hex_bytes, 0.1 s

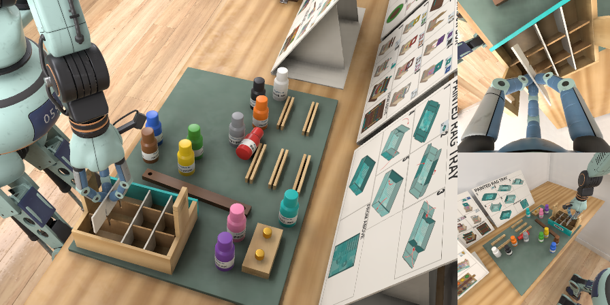R -204 711 589, 4 100 -8, 24 -9 -97, 2, tips 0 -9 146, 9 5 146, -7 3 145. Base. Camera 821, 1 72 70, 100 -2 0

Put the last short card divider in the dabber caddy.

80E7E680A800800800FFF800800800800800800800800800800800800
